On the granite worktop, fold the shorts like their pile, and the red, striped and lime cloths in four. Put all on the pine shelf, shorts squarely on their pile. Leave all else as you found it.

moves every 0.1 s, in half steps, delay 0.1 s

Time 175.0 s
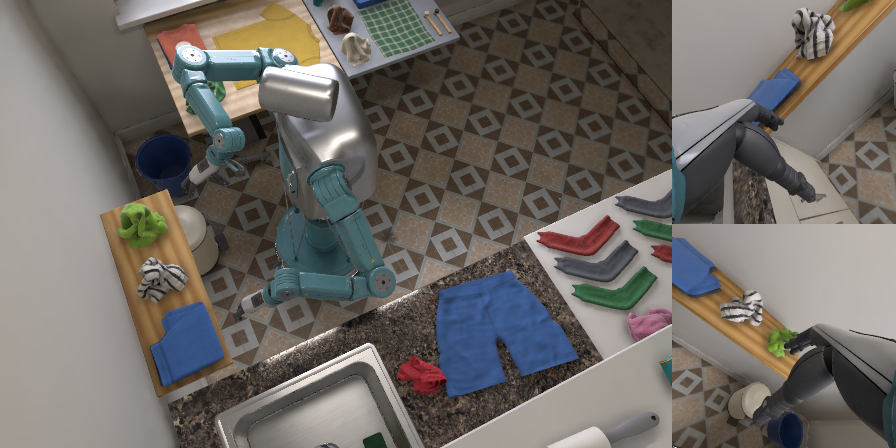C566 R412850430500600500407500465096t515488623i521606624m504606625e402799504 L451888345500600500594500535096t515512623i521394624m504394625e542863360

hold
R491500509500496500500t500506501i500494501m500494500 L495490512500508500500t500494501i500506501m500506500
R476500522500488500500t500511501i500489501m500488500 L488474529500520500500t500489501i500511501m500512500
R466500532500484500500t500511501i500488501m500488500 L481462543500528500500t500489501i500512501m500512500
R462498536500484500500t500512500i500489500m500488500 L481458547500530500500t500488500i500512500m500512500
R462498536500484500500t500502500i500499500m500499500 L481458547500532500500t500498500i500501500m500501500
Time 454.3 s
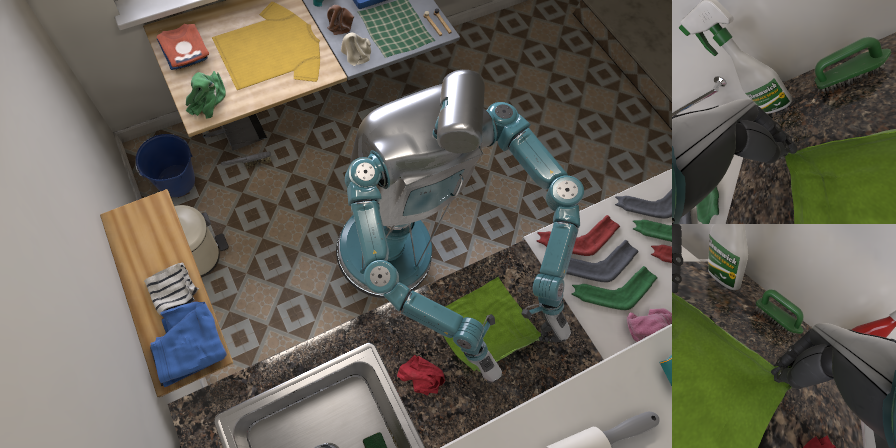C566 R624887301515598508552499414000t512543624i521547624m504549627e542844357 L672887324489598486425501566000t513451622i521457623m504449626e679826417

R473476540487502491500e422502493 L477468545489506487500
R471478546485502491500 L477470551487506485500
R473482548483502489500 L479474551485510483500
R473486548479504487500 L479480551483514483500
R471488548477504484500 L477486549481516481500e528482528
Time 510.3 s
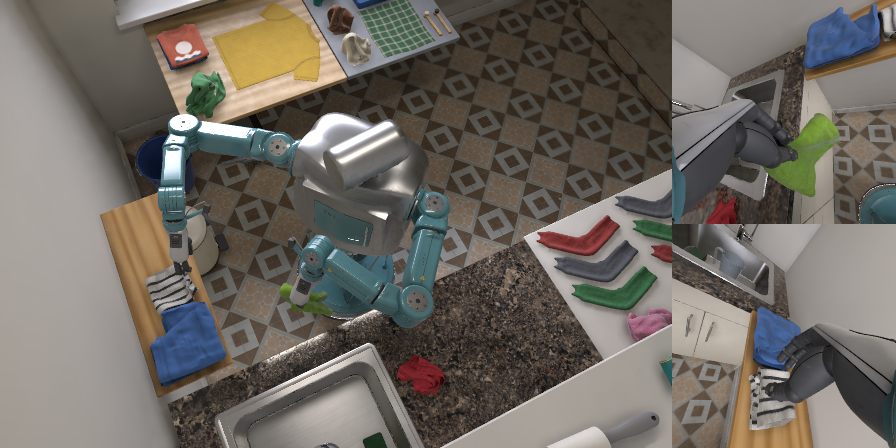C566 R398858378500600500492500400036t515521625i521572625m504573625e394831471 L483861350508598516544482588000t516463625i522449626m504450626e553818328

L502500500500500502500 B517467420
B516468423
B515469425
B515471429
B514472433
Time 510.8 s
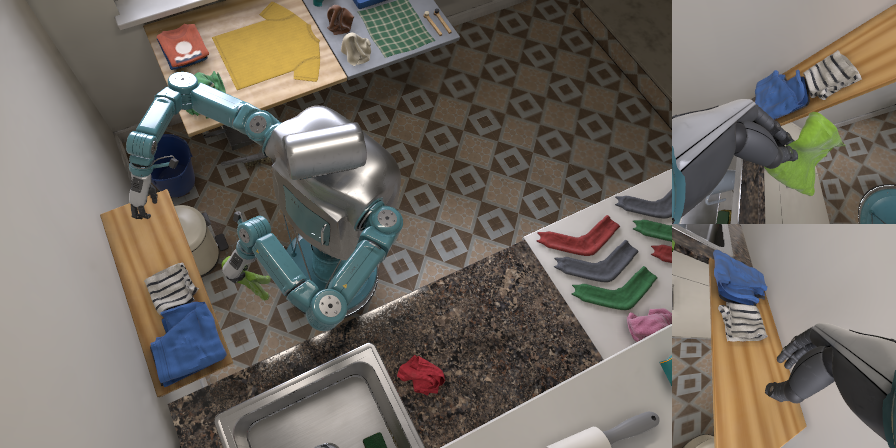C566 R363858426500600499460500408036t515521625i521572625m504573625e390831518 L434861372512599512570483569000t515463625i522449626m504450626e490819329

B513474437
B513476442
B512479447
B510481453
B509484458
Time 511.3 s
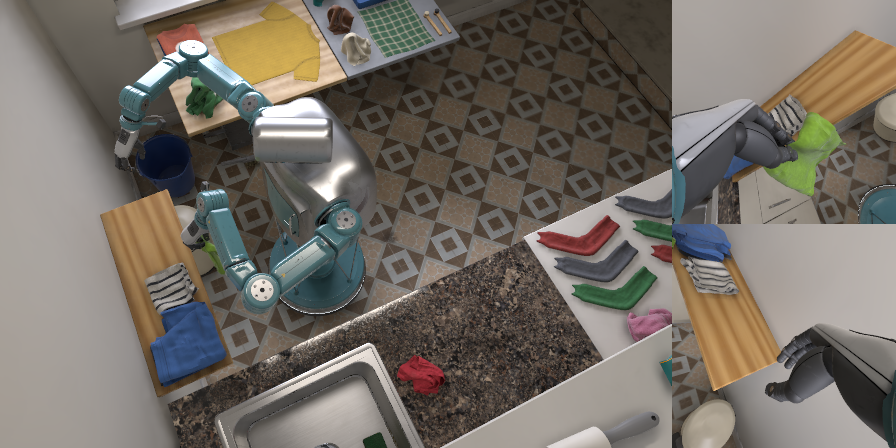C566 R349858463500600499441500420036t515521625i521572625m504573625e395831546 L406861395515599509584483551000t515463625i522449626m504450626e453819340

B508486464
B506488471
B505491478
B504494485
B502497491
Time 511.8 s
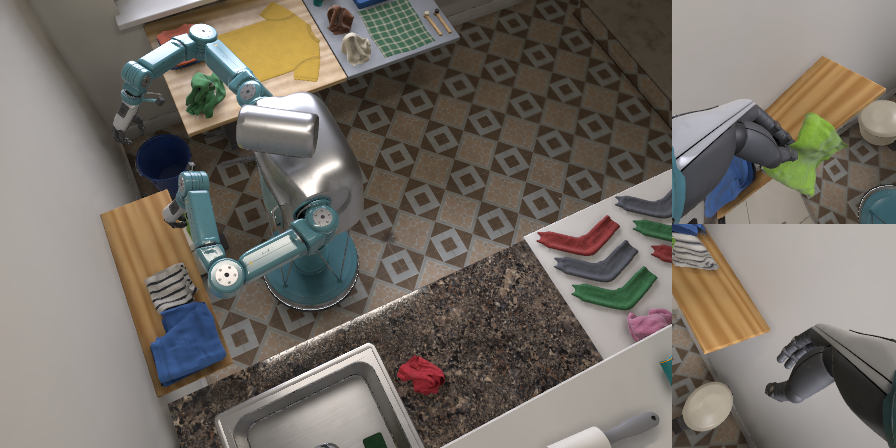C566 R345858484500600499432500427036t515521625i521572625m504573625e400831559 L394861409515599507589483541000t515463625i522449626m504449626e436819348

L500500498
hold
hold
hold
hold
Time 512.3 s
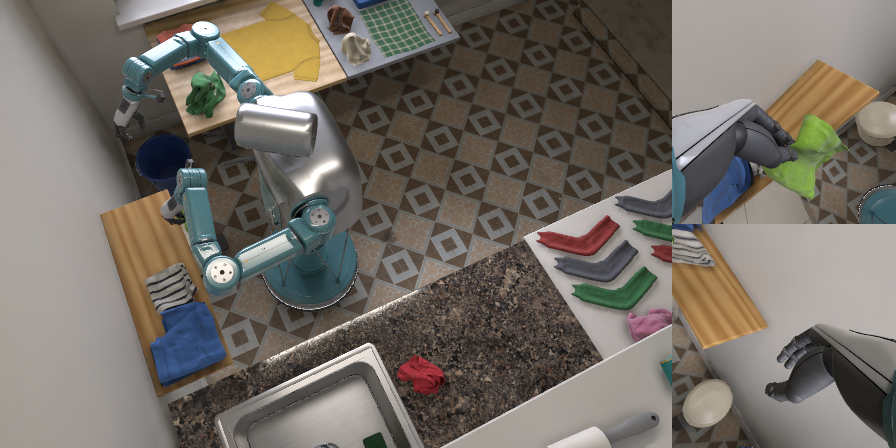C566 R345858485500600500431500428036t515521625i521572625m504573625e401831560 L394861410515599507590483541000t515463625i522449626m504450626e435819349

hold
hold
hold
hold
hold
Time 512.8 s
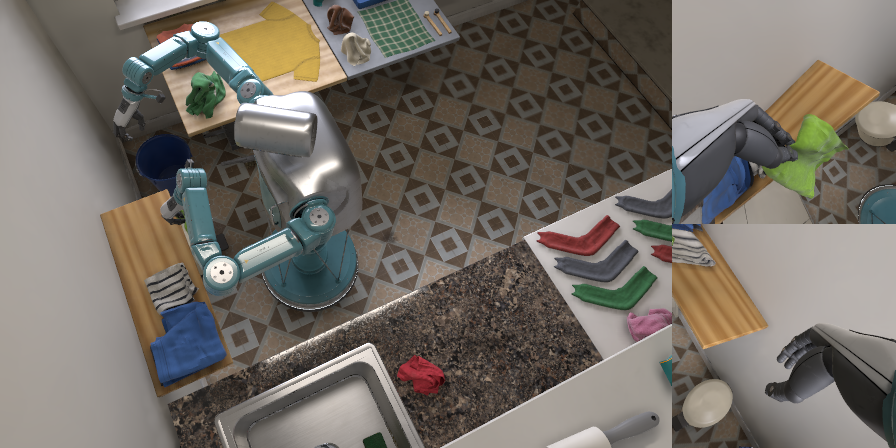C566 R345858485500600500431500428036t515521625i521572625m504573625e401831560 L394861410515599507590483541000t515463625i522449626m504450626e435819349

hold
hold
L504522500495500508500
L508542501493500516500
L510554501491498517500
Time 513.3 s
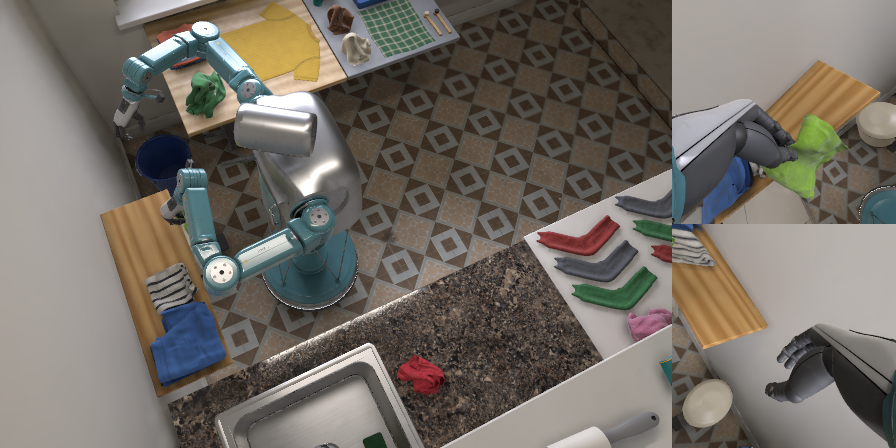C566 R345858485500600500431500428036t515521625i521572625m504573625e401831560 L394864410512599505590487541000t515463625i522449626m504450626e435820349

L508552499491498517500
L504552500493500518500
L500552498493500516500
L492552495493500514500
L486550493493500514500
